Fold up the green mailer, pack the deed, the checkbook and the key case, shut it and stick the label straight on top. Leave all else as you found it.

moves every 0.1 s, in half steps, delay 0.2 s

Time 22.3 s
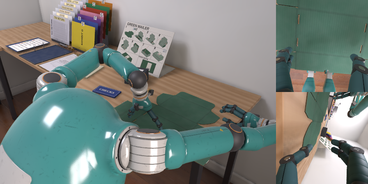C531 R594666471427514567469406486048t500467646i512532646m488532646e571640402 L503671464514598516574500433126t500584640i512417642m488417642e452611518

L505550475
L501530494
L500518502
L500518500
L502520500
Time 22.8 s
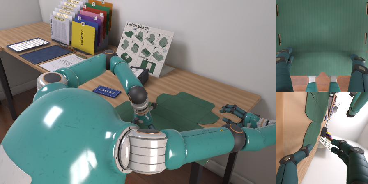C531 R594666471427514567469406486048t500467646i512532646m488532646e571640401 L504682457516597519569503427126t500584640i512417642m488417642e462617512

L502520502m500501500
hold
Li500501500
hold
hold
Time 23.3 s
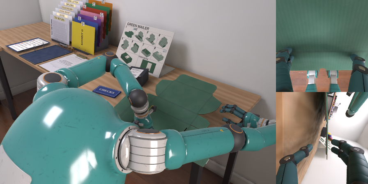C531 R594666471427514567469406486048t500467646i512532646m488532646e571640401 L505685457516597519569503427126t500584640i512416641m488417642e462620512

Li500502500
Rt500501500i500499500m500499500
R495500509t500510500i500491500m500491500e511506476 Li500502501
R483498522t500512500i500488500m500488500e519510449
R472496530t500512500i500488500m500488500e519510449
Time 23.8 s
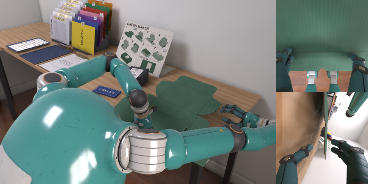C531 R594666471427514567469406486047t500467646i512532646m488532646e571640401 L505685457516597519569503427126t500584640i512416640m488417641e462620512

R466496533t500506500i500489500m500489500e514506466
R459496542t500505500i500495500m500495500 Li500503502
R449494553t500505500i500496500m500496500
R443494558t500506498i500497499m500497499 L500502500
R445494556t500502500i500498500m500498500
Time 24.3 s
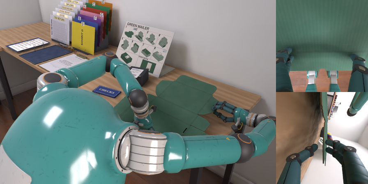C531 R585665481427514567469406486018t500481646i512517646m488517646e574642391 L505685457516597519569503428126t500584640i512416641m488417641e462620512

R465496537t500505498i500497499m500497499
Rt500499501i500500501m500500501
Li500503502
hold
Rt500497500i500502500m500502500 L500500500i500504502
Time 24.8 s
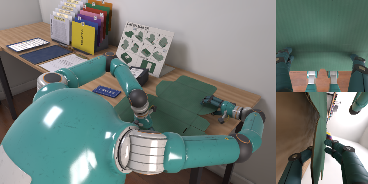C531 R575664490427514567469406486011t500486645i512514646m488514646e574643392 L505685457516597519569503428126t500584640i512416641m488417641e462620512

L500476500
L503450504i500504501
R500500500 L521434519i500500499
L542438539i500498499
L560460555i500497499
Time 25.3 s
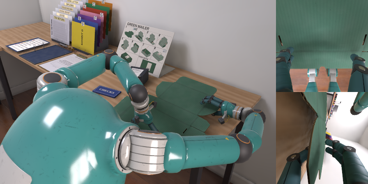C531 R576664490427514567469406486017t500482645i512516647m488516647e574643392 L505678458516597518569502427126t500584640i512420643m488417641e462617512

L569488559
L564520554
R500500500502500500500t500501500 L550546542
R496500497516500496500 L528548525502500500500e506520497
R493500491531498492500 L509536507
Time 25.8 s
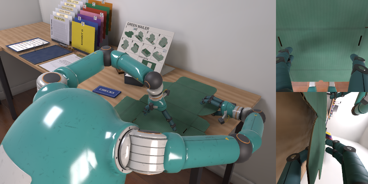C531 R576664490427514567469406486018t500482645i512516647m488516647e574643392 L521674471516597518569502428126t500584640i512417642m488417641e460613514

R490500487539498489500 L500528500
R488500487539498489500 L498530498
R474490475536498485500 L498524498
R458476457531498478500t500503499 L498516498
R450480446531498474500t500504499
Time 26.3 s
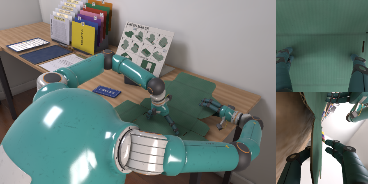C531 R573664488427501568461417460019t500480646i512516647m488516647e573649389 L524682473517597518569502427126t500585640i512417642m488417641e460617514

R452494446531500472500t500505499
R467502464521500479500
R486502484
Rt500505498 Lt500498501
Rt500505498 Lm500502501
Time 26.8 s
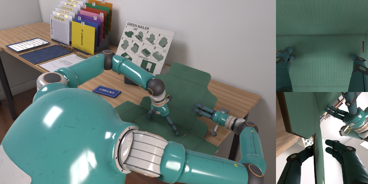C531 R563661477427500568446439442019t500481646i512516647m488516647e575652369 L524682473517597518569502427126t500585640i512417642m488416641e460618514

Ri500498500m500498500
R495496493509500493500t500502499i500495500m500495500 L498512500
R487490482522502481500t500501500i500495500m500495500 L498516500t500497502
R480486474529502472500i500495500m500495500
R476486471529500472500t500502499i500495500m500495500
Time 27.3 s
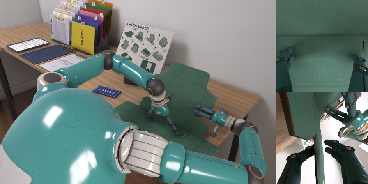C531 R562661476427500568445442440016t500482646i512515647m488515647e575652368 L523682473517597518569502427126t500585639i512417642m488416641e460618514

R476488471529500472500i500495500m500495500e499498462
R474490471531500472500t500503499i500494500m500494500e497500462 Lt500497502
R474494469530500470500t500505498i500499499m500499499 Lt500496502m500503502
R474496469531500472500t500512496i500495497m500496497
R483498478522500481500t500519492i500491494m500491494
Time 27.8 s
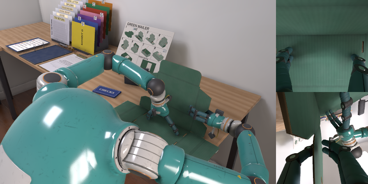C531 R555657468427500569433480429011t500479646i512506647m488506647e574653358 L524682473517597518568501427126t500585640i512417642m488416641e460618514

R495500491509500491500t500525488i500486492m500486492 L498518500
Rt500519490i500489494m500488494 Lm500504502
R502502500t500518491m500487494
L498516500t500498501i500498499m500503501
L498502500m500502501
R502502502i500490496 L496482501
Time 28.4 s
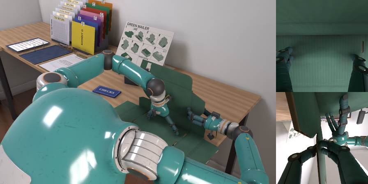C531 R551657464428500569431498428000t500487643i512501643m488503644e573654352 L524682473517597518568501427126t500585640i512417642m488416641e460618514

L474464518503498504500t500499501i500499499m500501500
R498500502i500488494m500490495 L439458542505496505500t500501499m500498499
Ri500485492m500492496 L417464562505496507500t500502498
L414468566505496507500
L417474570505496507500t500502499m500499499
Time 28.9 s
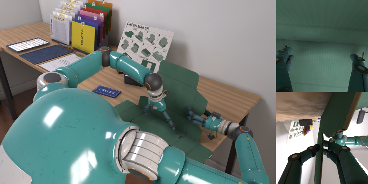C531 R552657464427500569431497427000t500487643i512504645m488500643e573654352 L520677476515597519569504428126t500584641i512416641m488418642e455614517

L419484575505494509500m500499499e407476529
L424492581505494509500e406478523
L424494583507496509500
L424494581507496509500
L424492581505496507500
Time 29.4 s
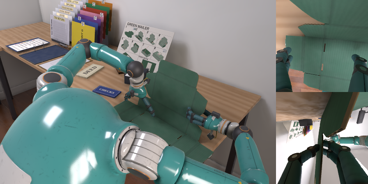C531 R551657465427500569431497428000t500487643i512504644m488500643e573654353 L495671497507597525572512432126t500586639i512415640m488415640e430607525

L424494581505496507500
L426496581505496507500
L430510578507496509500e424492490
Ri500484492 L435530573507496509500e440498490
L456536550505496505500e465504493
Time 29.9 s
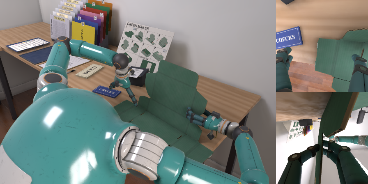C531 R551657465427500569431497428000t500487643i512504644m488500643e573654352 L477669517500596529573520434126t500586639i512415640m488415640e405605526

L483532521
R488504485513500488500 L498526502
R469504464531500472500 L502522498
R455516452539500462500 L500518498
R453524452541498460500
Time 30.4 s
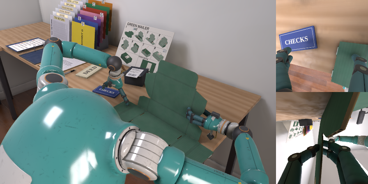C531 R551657464427500569431501427000t500487643i512504644m488500643e573655351 L465676530495595532574525437126t500587639i512415640m488415640e396606524

R462538457537492461500 Lt500499501
R471548462533482457500t500519491i500488494m500491495 L500510498
R478550471526480456500 Lt500498501
R485552476524482454500
R499532490508492481500
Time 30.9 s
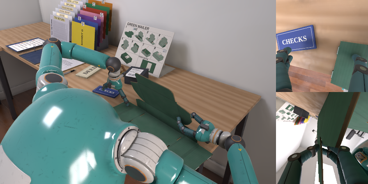C531 R539661452423502564445550433000t500487644i512502644m488501644e568660342 L465678530497595532575523437126t500587638i512415640m488415640e396606524

R515500510484508518500 Lt500497502
R528474527471518542500t500518491m500487493
R533470532468522547500
R538470539464516545500 Lt500496502
R543472547457508544500 Lt500495503
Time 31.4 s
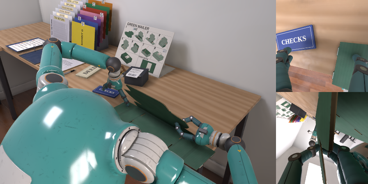C531 R539664452423505563448552432000t500488644i512502644m488502644e568661342 L465678529497595531574523437126t500588638i512415640m488415640e395606524

R548478554455502542500i500487493m500489494
R550486554455500542500 Lt500495503
R547496550457500542500
R542504545457502540500 Lt500494503
R530506530469502528500
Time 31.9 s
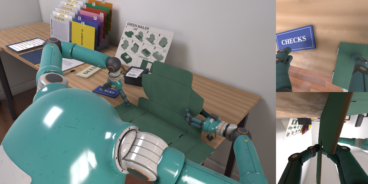C531 R551657464427500568432499427000t500488644i512504645m488501643e573655352 L465678529497595531574523437126t500588638i512415640m488415640e395606524

Lt500493504
R504500501498500502500
R502500500m500490495 Lt500492504
hold
Rt500516492i500487493m500491495 Lt500492504
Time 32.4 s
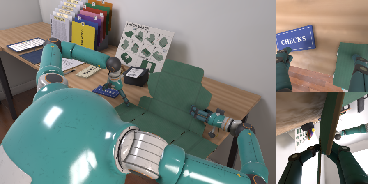C531 R557658470427500568435469431000t500488644i512504645m488501644e575653360 L466678529498595531574522437126t500588638i512415640m488415640e396606524

R504504501495502505500t500507497i500494497m500496498
R511512505486504514500t500499500i500501500m500501500 Lt500491505
R515516506478504519500t500498500i500502500m500502500
R515516506479504521500t500498500i500503500m500503500
R509510505486502516500t500497500i500504500m500503500
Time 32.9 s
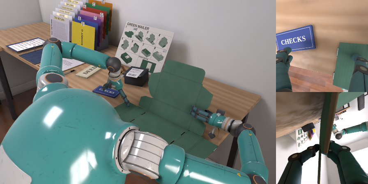C531 R558659471428500569436463433000t500486644i512504645m488502644e575653360 L466678529498595531574522437126t500587638i512415640m488415640e396606524

R503506504493500507500t500489500i500514501m500515501 Lt500491505
Rt500480501i500521502m500521502
Rt500483501i500521501m500522502
Rt500492501i500514501m500516502 Lt500490504
Rt500499500m500510501
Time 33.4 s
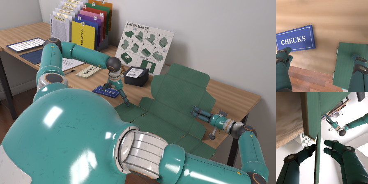C531 R560661472429500570440449439024t500475645i512517646m488515645e575653361 L466678529498595531574522437126t500587639i512415640m488415640e396606524

Rt500501500i500503500
R498502502i500502500
Lt500491505
hold
R500500500
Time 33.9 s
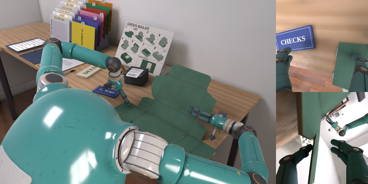C531 R560661472429500570440449439047t500467645i512531647m488531647e575653361 L466678529498595531574522437126t500586638i512415640m488415640e396606524

Lt500490505
L500500500500500500500
hold
hold
Lt500499501
L500500500500500500500t500501500
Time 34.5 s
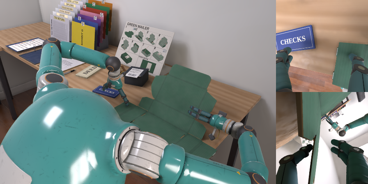C531 R560661472429500570440449439048t500467645i512532647m488532647e575653361 L466677529499595530575521437126t500580642i512415640m488415640e395606524

Lt500502500
Lt500504498
Lt500505497
Rt500498500i500503500m500503500 Lt500505497i500499500m500499500
R502496498t500489500i500511500m500511500 Lt500507495i500496497m500496497
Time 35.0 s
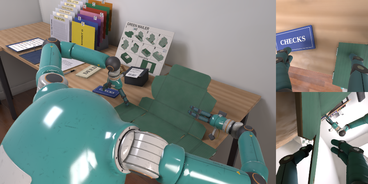C531 R560661472429500570440449439048t500467645i512532647m488532647e575653361 L466677529499595530575520437126t500581642i512415640m488415640e395606524

R501492496t500481500i500519500m500519500
R503490494t500478500i500524500m500525500
R505492493t500474500i500527500m500525500
R515492480t500475500i500522500m500523499
R531494460t500476496i500522495m500523495
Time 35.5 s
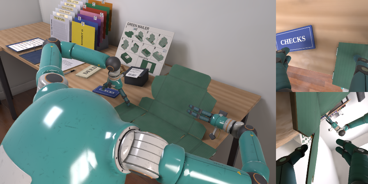C531 R560660471429500570440449439083t500450646i512549647m488549647e575652360 L466677529499595530575521437126t500590636i512412638m488412637e395606524

R545496444t500485495i500517494m500518494
R554496434t500491496
R547486429492504487500t500494497 L498486500503500508500
R537474428484508470500t500496498 L496466501505500509500
R521460429479510461500t500499499 L503458490497506496500
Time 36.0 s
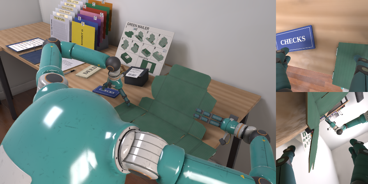C531 R569658460429500570440449439126t500419642i512581642m488581642e576649353 L466677529499595530575521437126t500590636i512411637m488411637e395606524

R507452430474510457500 L509462477488514483500
R497446432474510455500t500501500 L514462468481520476500
R493446436474510457500 L516464466481520476500
R494464456482506470500 L511476476488514483500
L505492491
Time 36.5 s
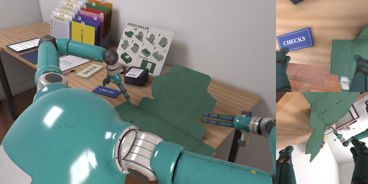C531 R574649441442537573419463455126t500416640i512583642m488583642e574620332 L468668525508597524570512429126t500590636i512411637m488411637e390602522

hold
L502502500498500500500
R500498500500500500500
hold
R500500500
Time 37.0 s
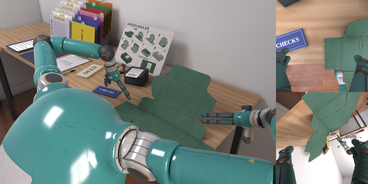C531 R574645436450550571413471460126t500416640i512583642m488583641e571607327 L469665521516597518566503425126t500590636i512411637m488411637e386601520

B494500500
B481500500
B465500499
B452500498
B445501498
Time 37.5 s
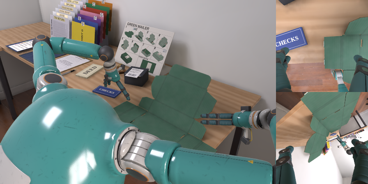C531 R573645435450550571413470460126t500416640i512583642m488583641e568607325 L469665521516597517566502425126t500590636i512411637m488411637e384601518

B443501499
B446500499
B454500499
B467500499
B482500499
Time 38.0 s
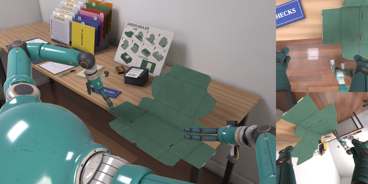C531 R552645412451550571413471460126t500416640i512583642m488583641e549607304 L448665499517597517565502424126t500590636i512411637m488411637e365601498

hold
hold
hold
hold
hold
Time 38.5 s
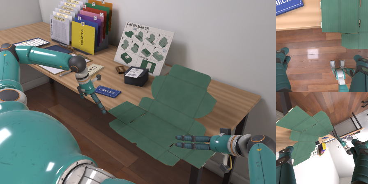C531 R546645405451550571413471461126t500416640i512583642m488583641e542606297 L443665492517597518565503424126t500590636i512411637m488411637e359601491

hold
hold
R457512508502498498500t500496497i500504497m500504497 L541492507t500496503i500504503m500503503
R413524514507494495500t500488490i500513491m500513491 L580486513i500505503m500504503
R396538510515488492500t500487490i500514491m500514491 L599484517t500495504i500505504m500505504
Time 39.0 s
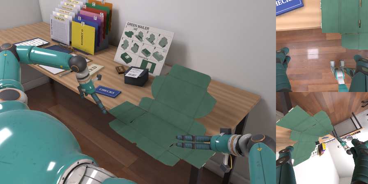C531 R546645405451550571413471461126t500416640i512583642m488583641e542606297 L443665492517597517565503424126t500590636i512411637m488411637e359601491

R400546503524480487500t500490492 L597482517t500498501i500502501m500503501
R401550501528476482500 L597482515t500491505i500507504m500508504
R404550503530476482500 L597482515502498500500t500497501i500502501m500503501e591498504
R408550504530476482500i500501499m500501499 L596484511t500493504i500505503m500506503
R408552506530476482500 L595486503t500503498i500498499m500498499
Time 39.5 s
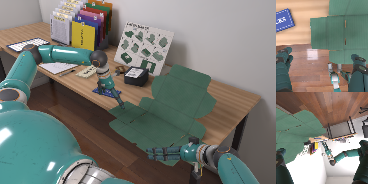C531 R521655407446544572417487445126t500402630i512597632m488597632e541606295 L467660496516597517565502424126t500584640i512417641m488417641e384604497

R411552510528476482500 L590496478
R413556510528476482500 L583506455t500504498
R420570507528476482500 L579512443
R430582505528476482500 L577514439500498498500m500499500
R436592505524478483500 L578514437
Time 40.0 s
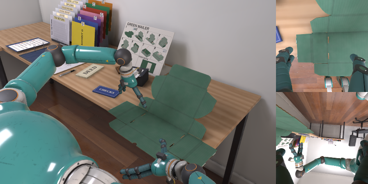C531 R496669409436534569432517429126t500402629i512598632m488598632e544628298 L491658493516597518566503425126t500583640i512418642m488418641e409605494

R442596506520482485500 L577516439
R459600512513490492500 L564534449
R478596517504496497500 L545556462
R502558528 L526580480
R521510538 L509588493
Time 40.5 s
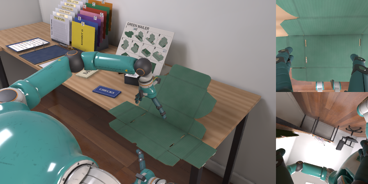C531 R480693411429528564448541425126t500402629i512598632m488598632e540656304 L511664477516597518566503425126t500584640i512417641m488417641e430608486

R532486544 L500570500
R530486540e515490534 L498540500
R520490526 L500524500
L500522500
L498520498
